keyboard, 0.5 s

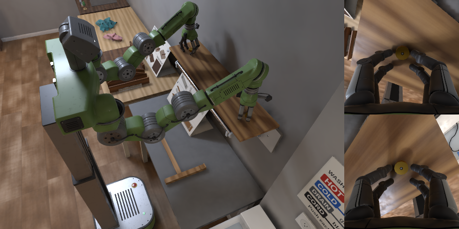R 338 814 754, 5 100 2, -30 3 -95, 39, tips 19 -27 146, 18 27 147, -18 27 147, -18 -27 147. L 109 813 1286, 5 100 3, 77 -2 -64, 38, tips 18 27 147, 18 -27 147, -18 -27 147, -18 27 147. Base. Camera 2144, 0 74 68, 100 0 0

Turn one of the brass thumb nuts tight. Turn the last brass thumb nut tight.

R> d2 r1 w2 e6 x21 thumb 0 12 0 index 0 -13 0 middle 0 -13 0 ring 0 13 0 L> r1 w1 e6 x22 thumb 0 -13 0 index 0 13 0 middle 0 13 0 ring 0 -13 0
